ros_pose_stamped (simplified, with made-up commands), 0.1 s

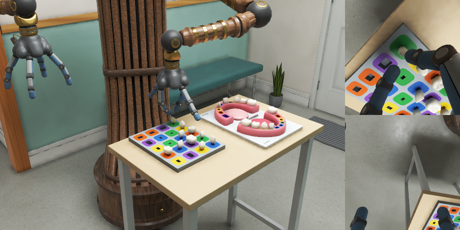R 556 -378 231, 0 0 -100, 0 100 0, 195, tips 0 -110 179, 109 0 179, 0 109 179, -109 0 179. L 555 124 81, -1 0 -100, -54 84 0, 18, tips 0 18 179, 146 0 157, 0 -19 179, -145 0 159. Base. Camera 1859 -44 689, -89 11 -43, 13 99 -2
right_pose: {position: {x: 0.5564, y: -0.3776, z: 0.2313}, orientation: {x: 0.000, y: -1.000, z: -0.001, w: 0.001}}
right_gripper: {position: 0.1954}
right_thumb: {thumb_x: 0.0000, thumb_y: -0.1096, thumb_z: 0.1789}
right_index: {index_x: 0.1094, index_y: 0.0000, index_z: 0.1790}
right_middle: {middle_x: 0.0000, middle_y: 0.1094, middle_z: 0.1790}
right_ring: {ring_x: -0.1094, ring_y: 0.0000, ring_z: 0.1790}
left_pose: {position: {x: 0.5555, y: 0.1239, z: 0.0813}, orientation: {x: 0.282, y: -0.959, z: -0.001, w: 0.002}}
left_gripper: {position: 0.0176}
left_thumb: {thumb_x: 0.0000, thumb_y: 0.0185, thumb_z: 0.1786}
left_index: {index_x: 0.1461, index_y: 0.0000, index_z: 0.1573}
left_middle: {middle_x: 0.0002, middle_y: -0.0187, middle_z: 0.1786}
left_ring: {ring_x: -0.1447, ring_y: 0.0000, ring_z: 0.1588}
base: {forward: 0.0000, left: 0.0000, turn_left: 0.000}

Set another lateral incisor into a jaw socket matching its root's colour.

right_pose: {position: {x: 0.5564, y: -0.3777, z: 0.2312}, orientation: {x: 0.000, y: -1.000, z: 0.000, w: 0.001}}
left_pose: {position: {x: 0.5555, y: 0.1233, z: 0.0708}, orientation: {x: 0.282, y: -0.959, z: -0.001, w: 0.002}}
left_gripper: {position: 0.0179}
left_thumb: {thumb_x: 0.0000, thumb_y: 0.0185, thumb_z: 0.1790}
left_index: {index_x: 0.1462, index_y: 0.0000, index_z: 0.1572}
left_middle: {middle_x: 0.0002, middle_y: -0.0191, middle_z: 0.1788}
left_ring: {ring_x: -0.1464, ring_y: 0.0000, ring_z: 0.1576}
base: {forward: 0.0001, left: 0.0000, turn_left: 0.000}
